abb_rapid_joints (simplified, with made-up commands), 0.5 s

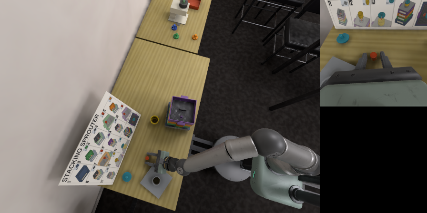R joints 1 55 29 90 52 -29 119, 763 204 20, 80 8 -60, 10 -100 0, 40. Torso joints 424. Base. Camera 743 153 906, 5 -29 -96, -96 -28 4
MoveAbsJ [0.7,54.5,29.0,89.8,52.2,-28.9,118.7], v10, fine, tool0;
g_MoveTo 40.0;
Set_torso [423.9];
Set_base [0.0,0.0,0.0];

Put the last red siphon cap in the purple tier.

MoveAbsJ [0.7,54.6,29.0,89.7,52.1,-28.9,118.7], v10, fine, tool0;
g_MoveTo 0.0;
Set_base [0.2,0.0,0.0];
